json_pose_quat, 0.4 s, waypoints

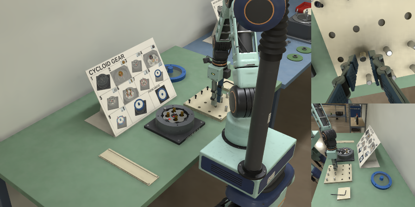R 337 -313 39, -1 0 -100, 4 -100 0, 25. Base. Camera -492 1080 1064, 54 -64 -55, -76 -65 0
{"arm": {"position": [0.337, -0.313, 0.039], "rotation": [0.002, -1.000, -0.020, 0.003], "gripper": 0.025}, "base": [0.000, 0.000, 0.000]}

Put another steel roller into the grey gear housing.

{"arm": {"position": [0.337, -0.313, 0.035], "rotation": [-0.001, -1.000, -0.020, 0.001]}}
